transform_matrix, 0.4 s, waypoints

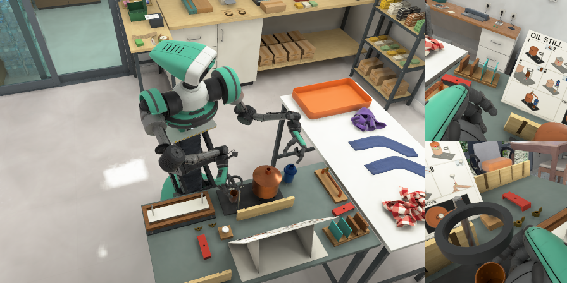R 446 19 67, 60 31 -74, 47 -88 1, 25, tips 15 17 124, 15 69 125, 7 45 63, -10 42 56, -22 41 51. L 481 336 197, 28 -73 -62, -93 -37 1, 40, tips 15 -9 125, 15 -85 126, 6 -43 74, -10 -40 66, -22 -39 60. Base. Camera 1293 -584 1466, -61 35 -71, 49 87 1
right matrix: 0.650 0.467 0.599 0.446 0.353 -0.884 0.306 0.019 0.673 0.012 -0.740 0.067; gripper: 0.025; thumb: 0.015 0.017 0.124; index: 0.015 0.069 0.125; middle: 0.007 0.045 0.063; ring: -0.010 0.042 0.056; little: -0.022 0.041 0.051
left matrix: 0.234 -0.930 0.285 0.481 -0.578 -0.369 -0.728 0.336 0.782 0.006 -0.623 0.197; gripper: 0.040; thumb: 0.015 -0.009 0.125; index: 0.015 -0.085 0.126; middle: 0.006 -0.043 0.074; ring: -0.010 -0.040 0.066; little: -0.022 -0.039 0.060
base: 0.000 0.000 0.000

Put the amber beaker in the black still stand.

right matrix: 0.630 0.467 0.620 0.446 0.322 -0.884 0.338 0.019 0.706 -0.013 -0.708 0.065; gripper: 0.009; thumb: 0.016 0.030 0.123; index: 0.017 0.057 0.122; ring: -0.011 0.042 0.056; little: -0.021 0.041 0.051
left matrix: 0.234 -0.930 0.285 0.480 -0.578 -0.369 -0.728 0.335 0.782 0.006 -0.623 0.197; gripper: 0.041; index: 0.015 -0.084 0.126; little: -0.021 -0.039 0.059
